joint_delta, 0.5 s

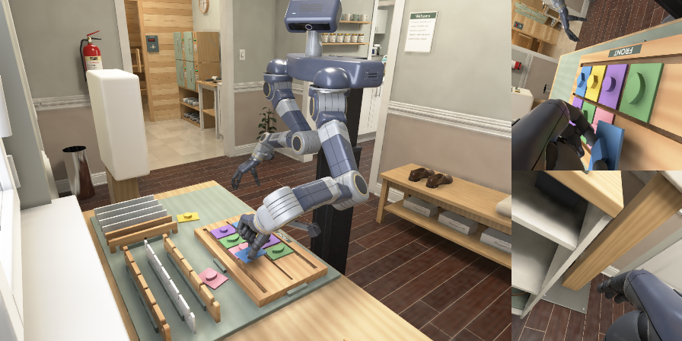R joints 84 -50 -3 122 36 -70 -94, 211 -240 786, 0 0 -100, 100 0 0, 96, tips 15 -12 123, 21 106 124, 4 106 125, -13 107 122, -28 104 102. L joints 73 54 -49 60 82 -110 -134, 430 450 924, 39 -13 -91, 29 96 -1, 9, tips 18 -29 106, 18 -62 108, 7 -44 68, -10 -41 60, -21 -40 55. Torso joints 622. Base. Camera 656 1145 1448, -31 -87 -37, -94 33 1

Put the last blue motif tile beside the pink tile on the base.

R500501500499500501499500 L507526434452530503422497t500499499i501504498r500500501l500500500 B500500500
